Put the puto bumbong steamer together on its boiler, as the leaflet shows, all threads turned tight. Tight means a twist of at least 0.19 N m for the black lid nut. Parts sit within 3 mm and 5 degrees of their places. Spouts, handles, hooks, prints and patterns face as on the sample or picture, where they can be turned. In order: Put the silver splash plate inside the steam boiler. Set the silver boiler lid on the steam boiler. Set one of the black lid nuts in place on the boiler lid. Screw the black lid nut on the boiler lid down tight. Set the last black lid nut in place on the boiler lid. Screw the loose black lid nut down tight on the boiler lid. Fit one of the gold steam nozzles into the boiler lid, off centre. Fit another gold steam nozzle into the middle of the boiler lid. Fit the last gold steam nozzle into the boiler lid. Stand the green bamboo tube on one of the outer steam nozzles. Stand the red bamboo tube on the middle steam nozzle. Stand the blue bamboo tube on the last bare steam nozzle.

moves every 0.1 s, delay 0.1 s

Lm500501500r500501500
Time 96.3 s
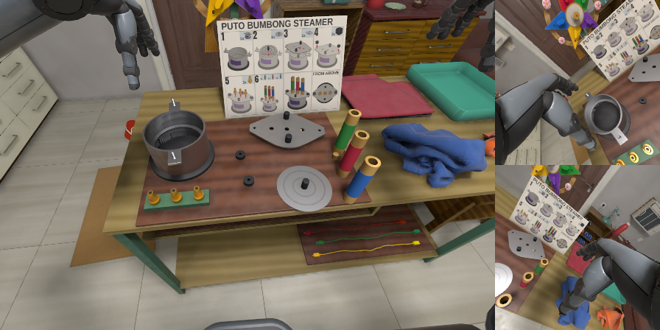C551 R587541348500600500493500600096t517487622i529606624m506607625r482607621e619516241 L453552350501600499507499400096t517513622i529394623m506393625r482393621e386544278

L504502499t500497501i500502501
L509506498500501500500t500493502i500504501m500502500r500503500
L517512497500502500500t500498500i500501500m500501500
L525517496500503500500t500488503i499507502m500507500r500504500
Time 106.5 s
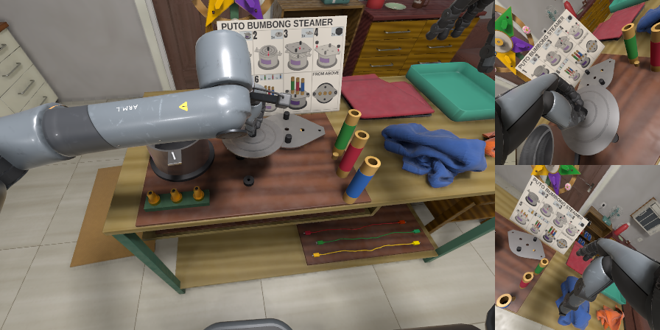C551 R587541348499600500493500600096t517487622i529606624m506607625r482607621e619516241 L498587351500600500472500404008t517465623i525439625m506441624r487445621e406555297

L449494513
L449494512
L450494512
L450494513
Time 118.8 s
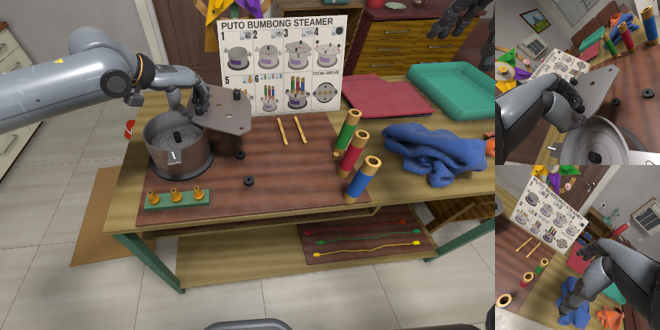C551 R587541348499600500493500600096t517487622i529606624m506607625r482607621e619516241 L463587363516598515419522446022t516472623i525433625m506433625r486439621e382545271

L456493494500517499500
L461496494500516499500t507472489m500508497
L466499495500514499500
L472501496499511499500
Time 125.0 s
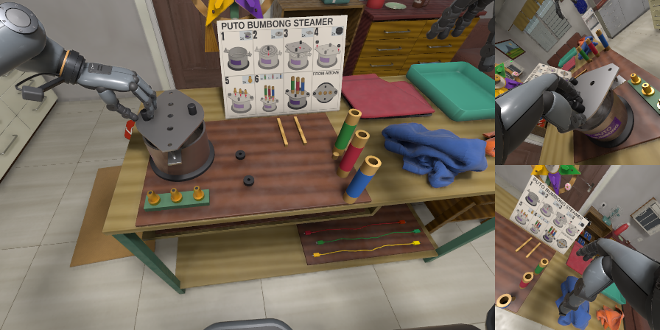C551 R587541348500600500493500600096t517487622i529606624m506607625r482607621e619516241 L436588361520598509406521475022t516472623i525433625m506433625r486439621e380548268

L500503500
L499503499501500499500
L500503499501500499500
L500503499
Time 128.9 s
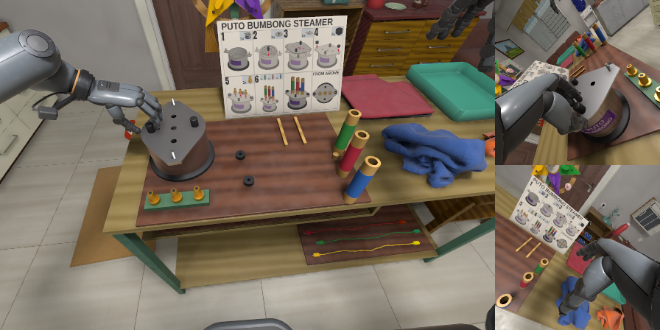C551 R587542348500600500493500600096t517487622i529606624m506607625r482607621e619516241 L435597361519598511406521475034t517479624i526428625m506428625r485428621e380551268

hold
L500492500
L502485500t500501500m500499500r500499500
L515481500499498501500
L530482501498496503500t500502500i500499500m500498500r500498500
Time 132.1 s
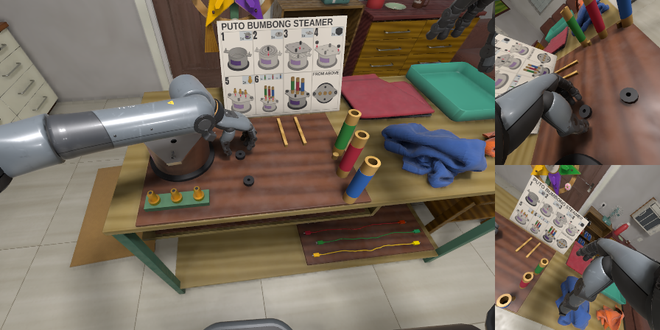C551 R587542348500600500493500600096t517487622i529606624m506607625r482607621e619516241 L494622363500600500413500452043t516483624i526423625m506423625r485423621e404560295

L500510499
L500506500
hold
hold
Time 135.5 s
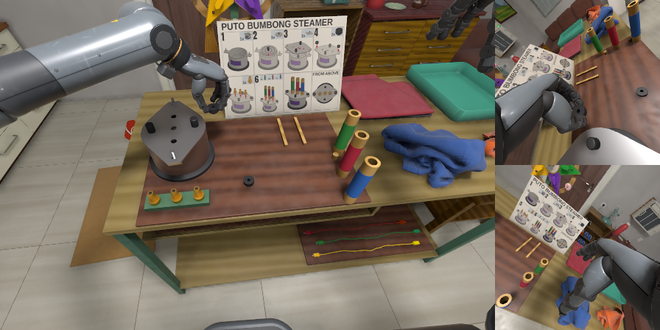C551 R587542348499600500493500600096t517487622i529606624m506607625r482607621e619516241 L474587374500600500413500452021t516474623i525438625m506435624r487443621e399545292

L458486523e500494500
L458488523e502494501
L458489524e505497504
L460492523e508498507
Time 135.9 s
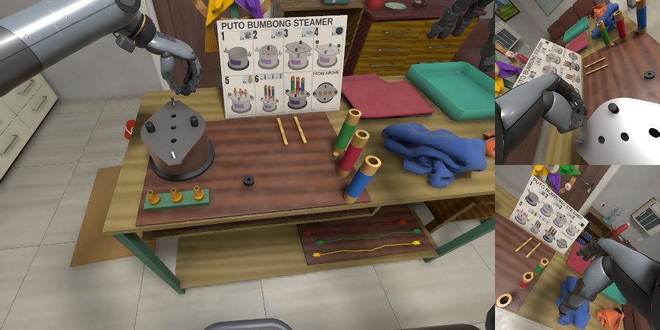C551 R587541348500600500493500600096t517487622i529606624m506607625r482607621e619516241 L456581384500600500413500451021t516474623i525438625m506435624r487443621e400543293

L467505519
L476519513
L488521507
L496517503500500500500
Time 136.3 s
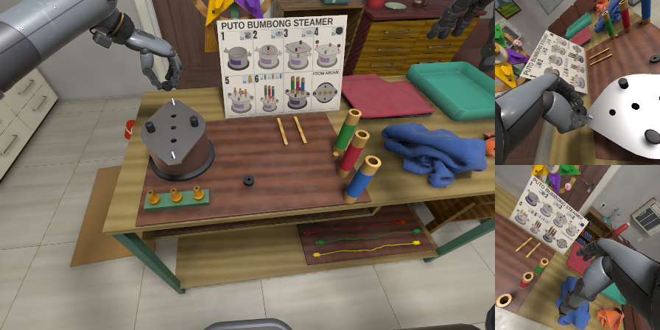C551 R587541348500600500493500600096t517487622i529606624m506607625r482607621e619516241 L445587390500600500413500451021t516474623i525438625m506435624r487443621e402546294

L500509500
hold
hold
hold
hold
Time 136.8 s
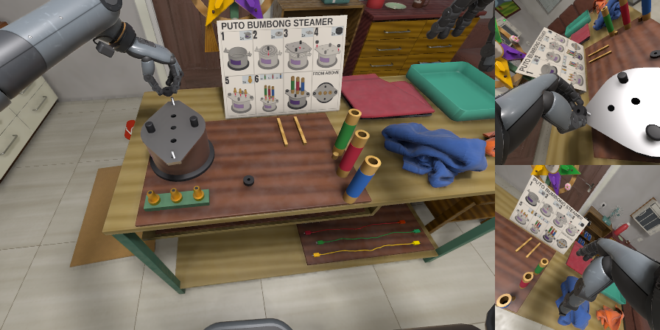C551 R587541348500600500493500600096t517487622i529606624m506607625r482607621e619516241 L445589390500600500413500451021t516474623i525438625m506435624r487443621e402547295

L502501500
L503503500500500499500
L504505501
L503504501500500499500
L502504500
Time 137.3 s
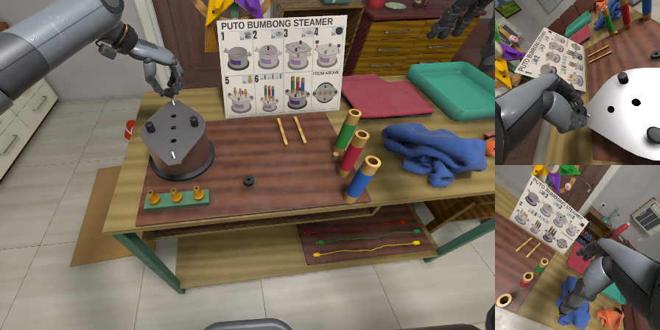C551 R587541348500600500493500600096t517487622i529606623m506607625r482607621e619516241 L446591390501600500413501452021t516474623i525438625m506435624r487443621e403548295

L500505500
L500505500
L500505500
hold
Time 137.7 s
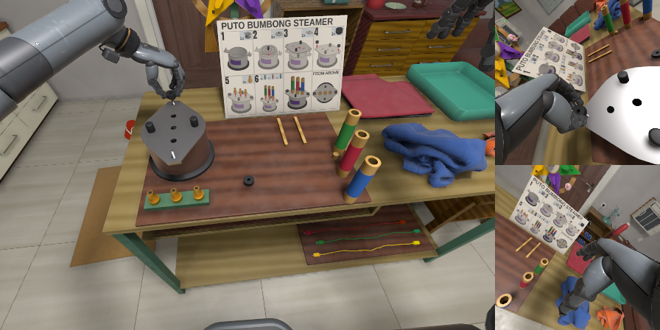C551 R587541348500600500493500600096t517487622i529606623m506607625r482607621e619516241 L446593390501600500413501451021t516474623i525438625m506435624r487443621e403549295

hold
L500500500
hold
hold
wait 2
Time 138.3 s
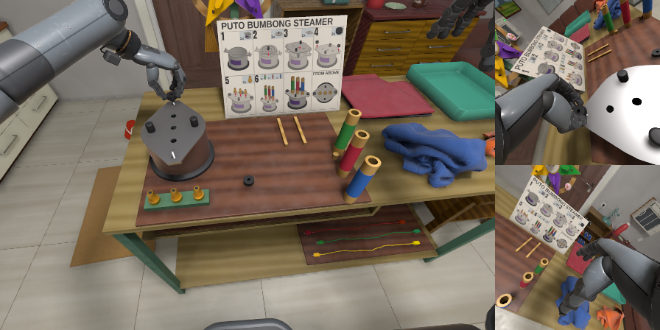C551 R587541348500600500493500600096t517487622i529606624m506607625r482607621e619516241 L446593390501600500413501451021t516474623i525438625m506435624r487443621e403549295

L500501500
hold
hold
hold
L500502500
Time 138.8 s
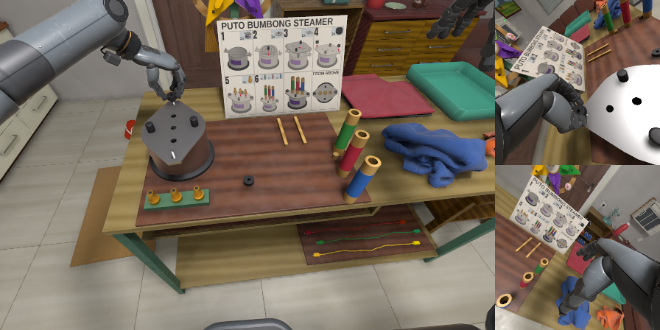C551 R587541348500600500493500600096t517487622i529606624m506607625r482607621e619516241 L446594390501600500413501451021t516474623i525438625m506435624r487443621e403549295

L500505500
L500506500
L500506500
hold
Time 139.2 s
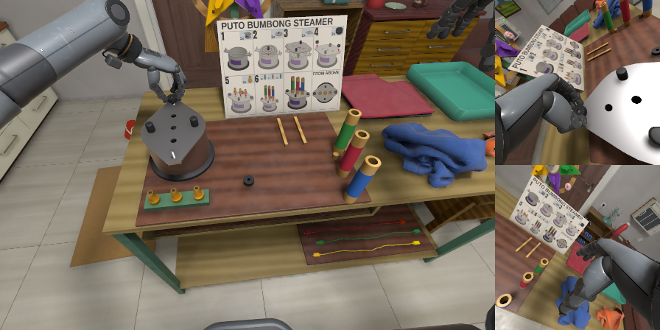C551 R587541348500600500493500600096t517487622i529606624m506607625r482607621e619516241 L446596390501600500413501451021t517474623i525438625m506436624r487443621e403550295

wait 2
Lt502486496i499509497m500505498
Lt501495499i500503499m500502499
Lt500501500i500499500m500499500r500499500
Lt500501500i500499500m500498500r500498500
Lt500501500i500498500m500498500r500497500
Lt500502500i500498500m500497500r500497500
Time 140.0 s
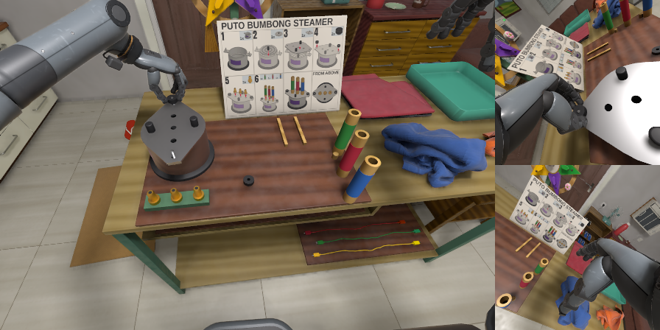C551 R587541348500600500493500600096t517487622i529606624m506607625r482607621e619516241 L446596390501600500413501451025t516476623i525436625m506434624r486442621e403550295

Lt500505500i501493500m500495500r499493500
Lt500507500i501489499m500493500r499491500
Lt500504500i501492499r499490500
Lt501500500i500497500r499491500
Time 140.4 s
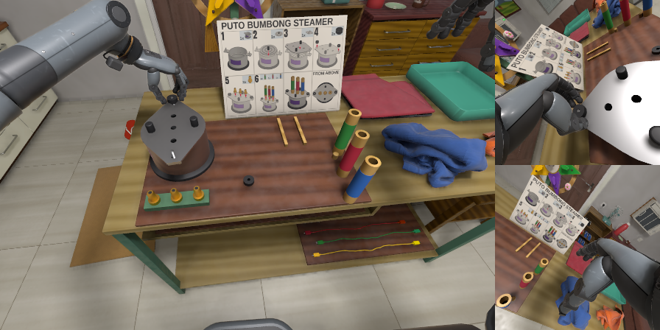C551 R587541348500600500493500600096t517487622i529606624m506607625r482607621e619516241 L446596390501600500413501451038t516481623i526427625m506428624r486433621e403550295

hold
Lt500499500
hold
hold
L501498497
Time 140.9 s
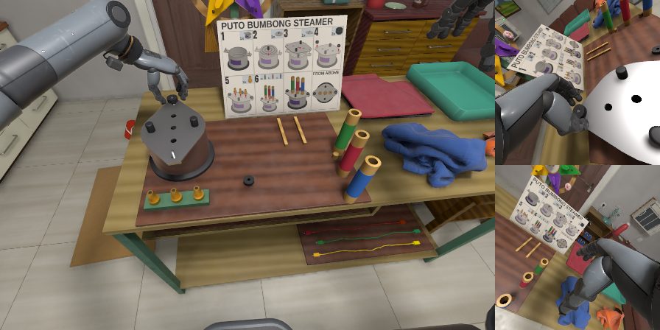C551 R587541348500600500493500600096t517487622i529606624m506607625r482607621e619516241 L446596390501600500413501451038t517481623i526426625m506426624r485426621e403550295

L502496495500500501500
L503497501500500502500
L503499510
L502500513
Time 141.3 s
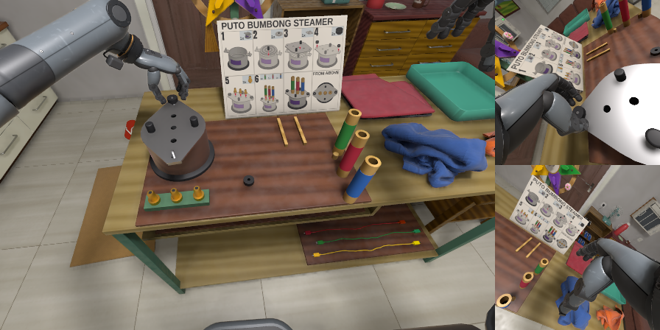C550 R587541348500600500493500600096t517487622i529606623m506607625r482607621e619516241 L447595390500600500413500452038t517481623i526426625m506426624r485426621e404550296

L500500512
L501500511
L504500511t500497500
L509500509t500496500
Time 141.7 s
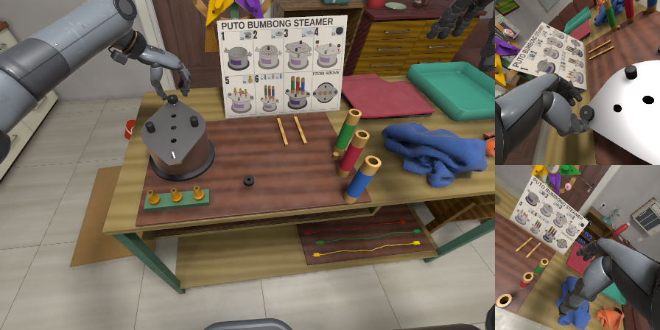C551 R587541348500600500493500600096t517487622i529606624m506607625r482607621e619516241 L447595396500600500413500452041t517483624i526426625m506426624r485426621e411550300

L512500506
L514500502t501495500e505498502
L515500497t503494500e498496499
L513500491t505494500e491499495
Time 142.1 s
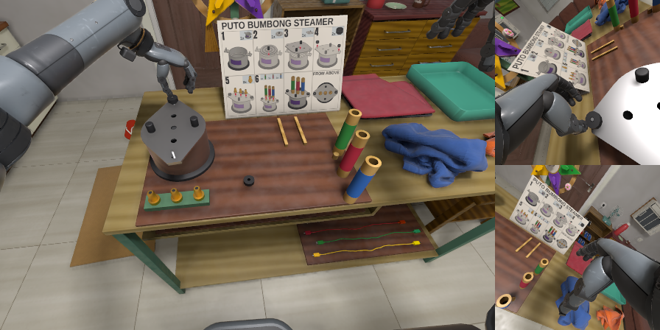C551 R587542348500600500493500600096t517487622i529606624m506607625r482607621e619516240 L452595398499600500412500452039t513482624i526426625m506426624r485426621e413549301

L510500486
L504500483t509500500
L496500483t507505501
L490501487t503506501
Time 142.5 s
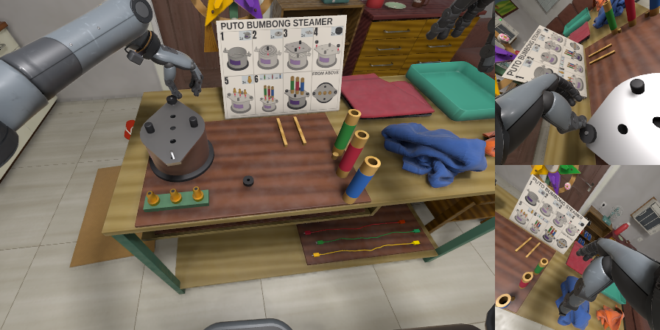C551 R587542348499600500493500600096t517487622i529606624m506607625r482607621e619516241 L455595393499600500412500452031t519473623i526426625m506426624r485426621e407549298

R498500501 L486503492t501508501
L485503497t498509501
R499500501 L485503501t496509501
L487502505t494509501
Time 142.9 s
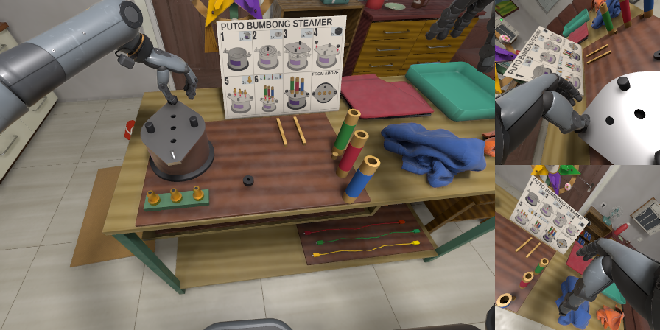C550 R587542348499600500493500600096t517487622i529606623m506607625r482607621e619516241 L451595390500600500412500452035t523478623i526426625m506426624r485426621e404550296

R500500500 L490502508t493506500
L495501510t494502500
L498501510t498498500
L501500509t500496500
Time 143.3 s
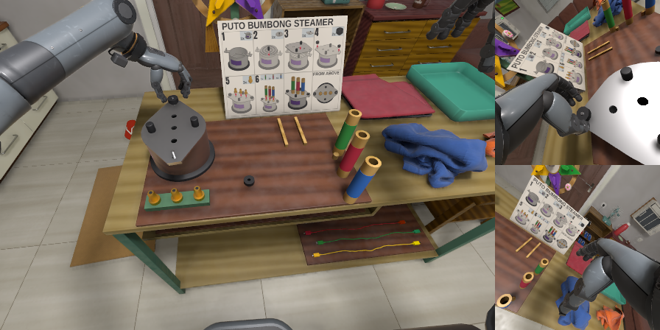C551 R587542348500600500493500600096t517487622i529606623m506607625r482607621e619516240 L448596393500600500413500452043t516485624i526426625m506426624r485426621e408550298

L504499509t501496500
L507499509t501496499
L511500506t502495499
L514500502
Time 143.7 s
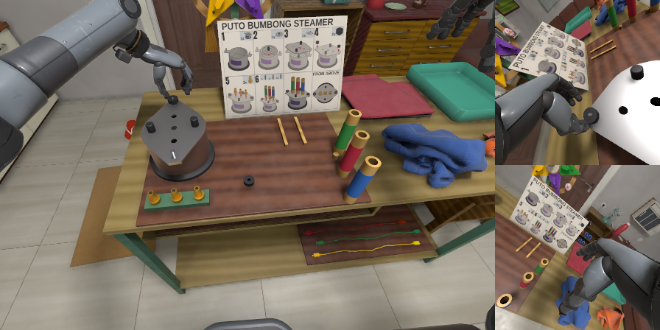C551 R587541348500600500493500600096t517487622i529606624m506607625r482607621e619516240 L449596397500600500413500452041t515484624i526426625m506426624r485426621e413550301

L515500497t503494500
L514500491t505494500
L510500486e485498492
L504501482t509499501
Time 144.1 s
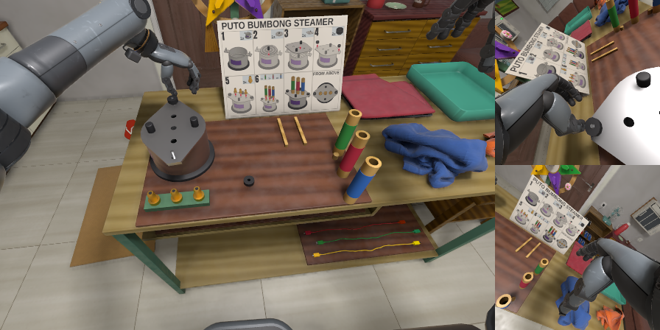C551 R587542348500600500493500600096t517487622i529606624m506607625r482607621e619516240 L454596396500600500412500452033t512475622i526426625m506426624r485426621e411549300

L496500483t507504501
L490501487t504506501
R498499501 L486502492t501508501
L485503497t498510501
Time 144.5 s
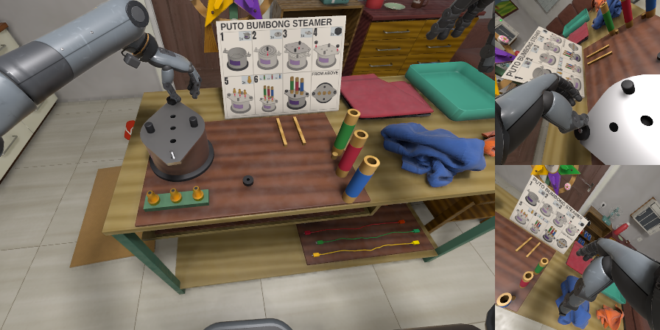C550 R587542348499600500493500600096t517487622i529606624m506607625r482607621e619516241 L453595391500600500412500452031t523474623i526426625m506426624r485426621e404549297

R499500501 L485502501t496509501
L487502505t495509501
R500500501 L490502508t494505500
L495501509t494502500
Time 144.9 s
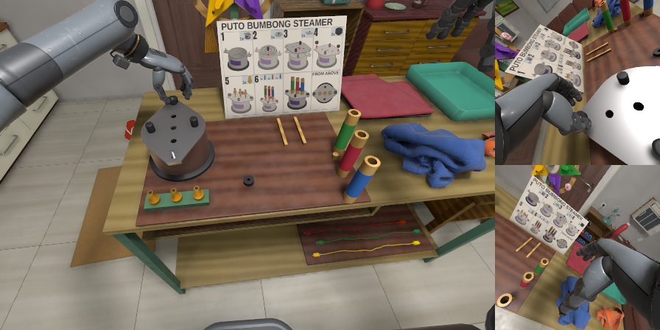C550 R587541348500600500493500600096t517487622i529606623m506607625r482607621e619516241 L448596391500600500413500451042t520484624i526426625m506426624r485426621e405550297

L498500510t497498500
L501500510t500496500
R500500499 L504500510
L507500508t501496500
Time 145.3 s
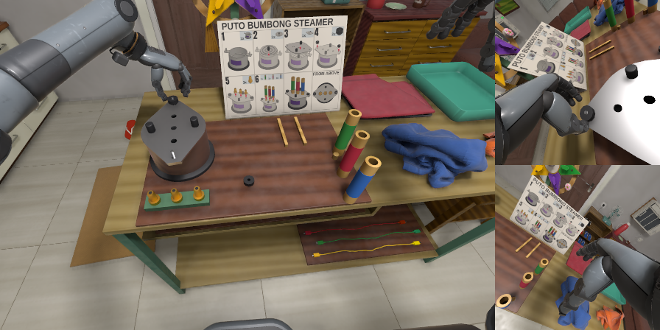C551 R587541348500600500493500600096t517487622i529606624m506607625r482607621e619516241 L447596396500600500413500452041t516484624i526426625m506426624r485426621e411550300

L511500506t501496500
L514500502t501495499
L515500497t503494499
L514500491t504494499
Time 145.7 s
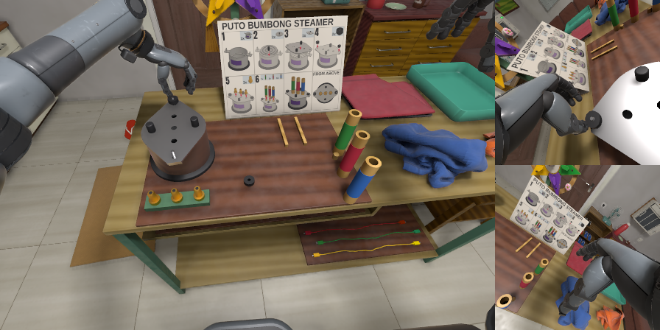C551 R587542348500600500493500600096t517487622i529606624m506607625r482607621e619516240 L452596398499600500412500452040t513483623i526426625m506426624r485426621e414550301

L511500486t507495500e485498492
L505500482t509499501
L496499483t508504502
L490500487t504506501
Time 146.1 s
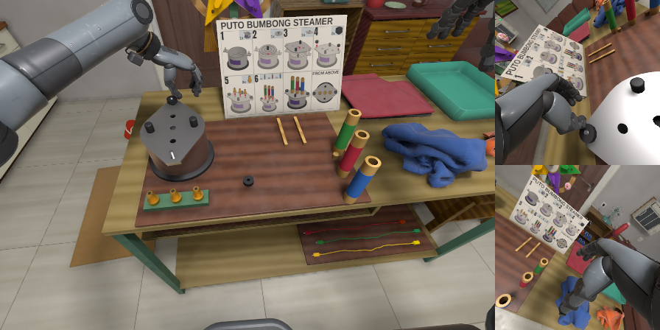C551 R587541348499600500493500600096t517487622i529606624m506607625r482607621e619516241 L455596393499600500412500452031t518473622i526426625m506426624r485426621e407549298

R498500501 L486502492t501509501
L485503497t499510501
L485503501t496509501
L487502504t495508501
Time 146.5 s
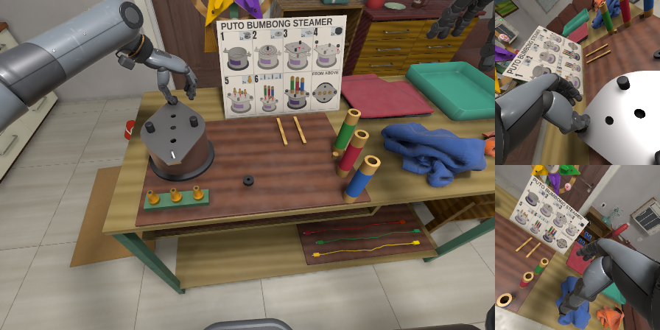C550 R587541348499600500493500600096t517487622i529606624m506607625r482607621e619516241 L451596390500600500412500452036t523478623i526426625m506426624r485426621e404549296

L491502507t494505501
L496501505t494502500
R501500500 Lt497498500
Lt499496499
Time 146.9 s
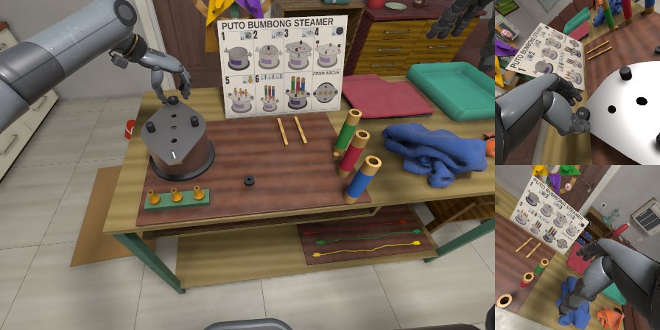C551 R587541348500600500493500600096t517487622i529606624m506607625r482607621e619516241 L448596392500600500413500452043t516485624i526426625m506426624r485426621e405550296

Lt501496500
Lt501496500
Lt501496500
hold
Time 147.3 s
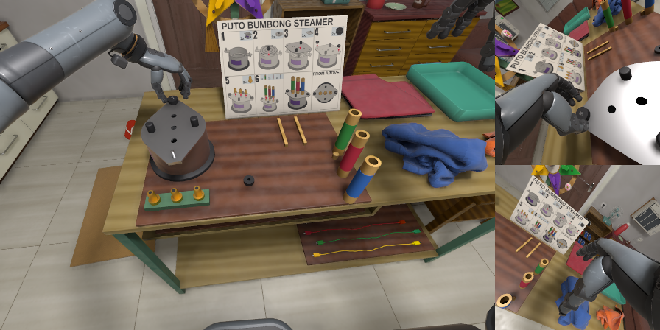C551 R587541348500600500493500600096t517487622i529606624m506607625r482607621e619516241 L448596392500600500413500452040t516482624i526426625m506426624r485426621e405550297

Lt501496499
L500500501
L499500505
L499499509t501496499
L501499511t500495500
L504499511
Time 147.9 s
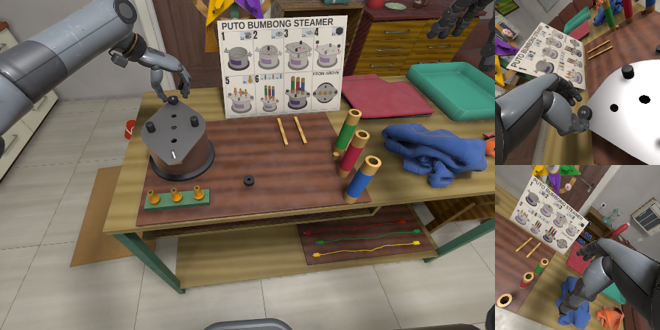C551 R587541348500600500493500600096t517487622i529606623m506607625r482607621e619516241 L447596394500600500413500451039t517482623i526426625m506426624r485426621e409550299

L508500509
L511500507
L514500503t501495499
L515500498t502495499
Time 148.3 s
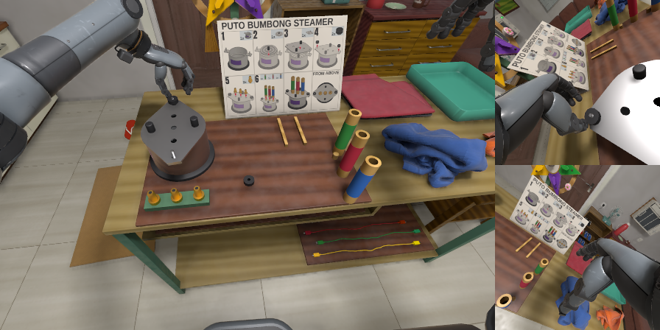C551 R587541348500600500493500600096t517487622i529606624m506607625r482607621e619516241 L450596398500600500413500452038t515481624i526426625m506426624r485426621e414550302

L514500493t503496499
L510500488t505498500
L504500485t506502501e483497491
L497500485t505505501
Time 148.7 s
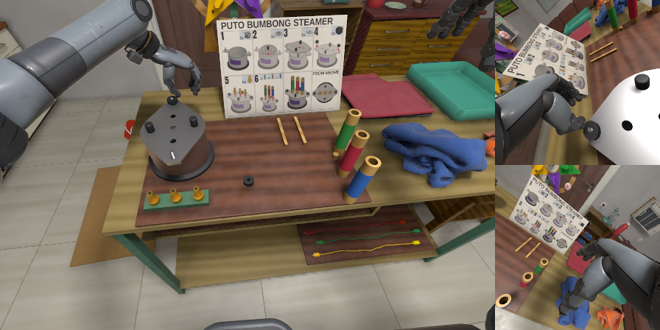C551 R587541348499600500493500600096t517487622i529606624m506607625r482607621e619516240 L455596395500600500412500452031t516474622i526426625m506426624r485426621e410549299

L492500486t503507502
R498500501 L488502490t501509502
L485503495t499510502
L485503499t496510501
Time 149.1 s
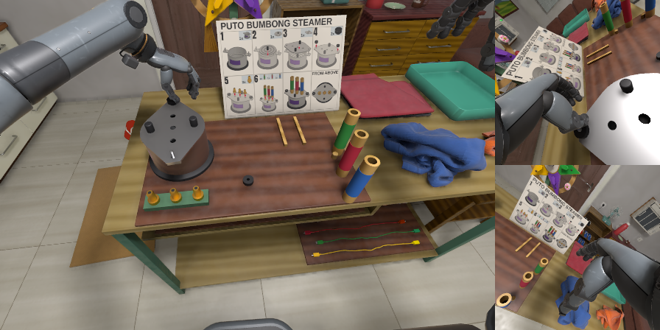C550 R587541348499600500493500600096t517487622i529606623m506607625r482607621e619516241 L453596390500600500412500452033t522475623i526426625m506426624r485426621e404549296

L489502501t495509501
R500500500 L495502502t494506500
R501500500 Lt495503500
L501500500t496500499
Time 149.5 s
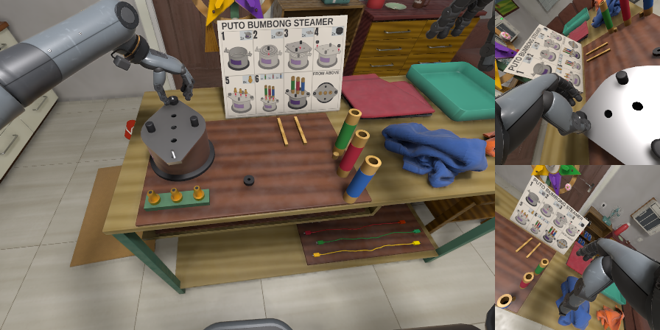C551 R587541348500600500493500600096t517487622i529606624m506607625r482607621e619516241 L450596390500600500413500451043t518486624i526426625m506426624r485426621e404549296

Lt498498499
Lt499496499
Lt500495500
Lt500495500
Lt500494500
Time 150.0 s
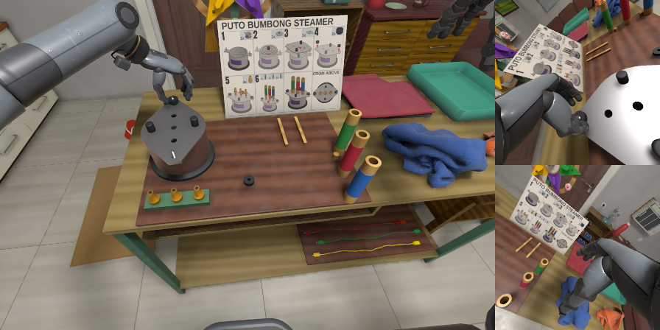C551 R587541348500600500493500600096t517487622i529606623m506607625r482607621e619516241 L450596390500600500413500451042t515485624i526426625m506426624r485426621e404549296

L498499502t501494500
L495500504t501493500
L494500506t501493499
L495500507
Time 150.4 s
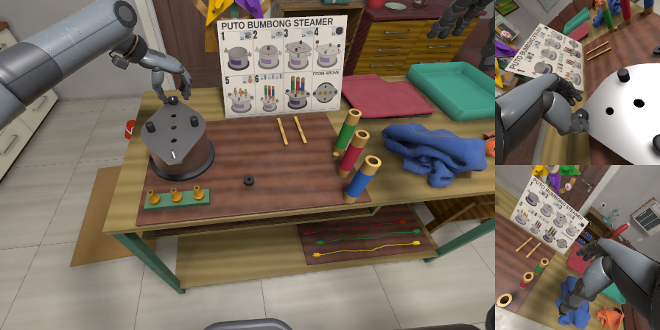C551 R587541348500600500493500600096t517487622i529606624m506607625r482607621e619516241 L448596392500600500413500451039t517482624i526426625m506426624r485426621e405549297

L491500503
L488500498i500499499m500499500r500499500
L493501494t499500500i500499500
L500501493500497500500t500503500
